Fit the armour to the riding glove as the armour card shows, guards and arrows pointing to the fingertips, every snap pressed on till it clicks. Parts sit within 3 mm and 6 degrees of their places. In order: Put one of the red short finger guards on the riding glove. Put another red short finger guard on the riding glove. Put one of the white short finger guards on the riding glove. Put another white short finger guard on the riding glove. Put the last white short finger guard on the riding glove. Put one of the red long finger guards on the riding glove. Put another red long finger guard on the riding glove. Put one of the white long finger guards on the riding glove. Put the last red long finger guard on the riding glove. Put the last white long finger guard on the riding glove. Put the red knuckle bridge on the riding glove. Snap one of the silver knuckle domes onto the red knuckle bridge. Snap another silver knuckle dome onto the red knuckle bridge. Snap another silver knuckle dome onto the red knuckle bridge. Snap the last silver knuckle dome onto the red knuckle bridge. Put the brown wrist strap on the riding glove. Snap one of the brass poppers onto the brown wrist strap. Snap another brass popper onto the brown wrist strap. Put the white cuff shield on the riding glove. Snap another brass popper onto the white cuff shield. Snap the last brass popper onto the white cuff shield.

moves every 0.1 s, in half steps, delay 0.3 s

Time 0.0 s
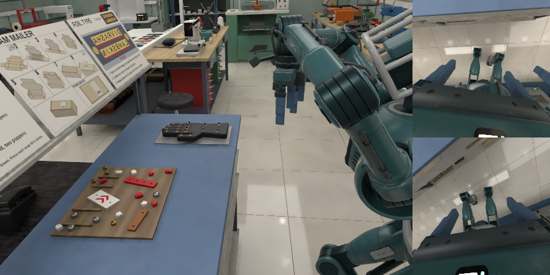C526 R570600508499600500542500591110e623560560 L548587455500600501543499590110e554550382

hold
R500494500 L500494500
R500480500e500482500 L500480500e500482500
R500464500e500464500 L500464500e500464500
R500452500e500452500 L500452500e500454500
R500450500e501454498 L500450500e501454503
R500452500e501456498 L500452500e501456503
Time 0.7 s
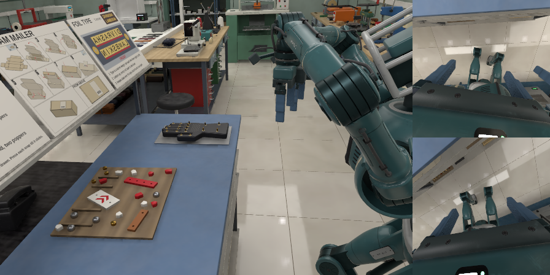C526 R570597508499600500542500591110e623559560 L548584455500600501543499590110e555549382

R500464500e499460502 L500464500e498460499
R500480500e499470504 L500480500e497470497
hold
hold
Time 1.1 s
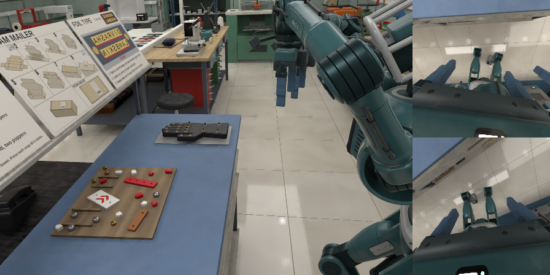C526 R570587508499600500542500591110e623549560 L548574455500600500543500590110e555540382

hold
hold
hold
B504499495
